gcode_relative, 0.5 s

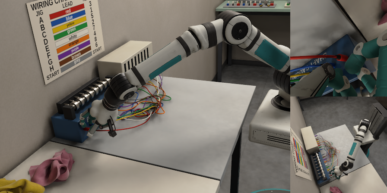R 670 483 63, 65 2 -76, 76 3 65, 39, tips 0 28 100, 26 -8 108, 15 25 149, -15 19 146, -26 -9 108. Camera -70 1227 666, 50 -75 -43, -85 -52 -8

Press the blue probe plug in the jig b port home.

G91 G1 X-14.3 Y-31.5 Z6.7 A0.1 B-2.6 C3.6 S35.8
M100 (middle) -4.8 -7.0 -1.7
